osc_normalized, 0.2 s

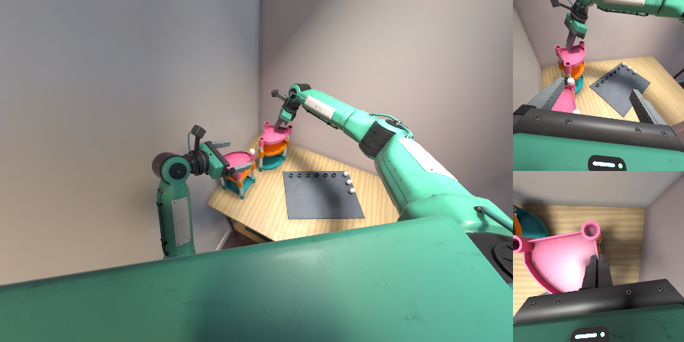R 787 -215 1055, 16 34 -93, 91 -40 1, 2. L 491 -1 1216, 46 -77 -44, -86 -51 0, 110. Base. Camera 125 -11 1651, 55 -8 -83, -15 -99 0

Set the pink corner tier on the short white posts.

[0.003, -0.003, -0.063, 0.000, 0.000, 0.000, 1.00, 0.000, 0.000, 0.000, 0.000, 0.000, 0.000, -1.00, 0.000, 0.000, 0.000]
